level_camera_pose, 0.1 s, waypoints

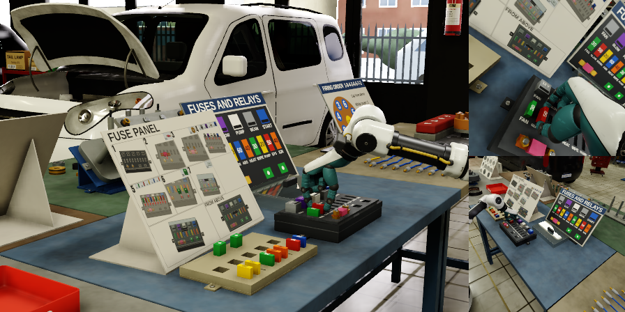R 197 390 1436, -1 100 0, -83 -1 56, 14, tips 15 26 124, 15 65 126, 7 45 63, -10 42 56, -22 42 50. Base. Camera 457, 0 19 98, 100 -1 0
R549598609499600500417499556014t500500500i500500500m500500500r500500500l500500500 B500500500

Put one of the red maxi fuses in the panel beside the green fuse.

R549596609500600500417500556024t500493500i500509500m500499503r500499502l500499501
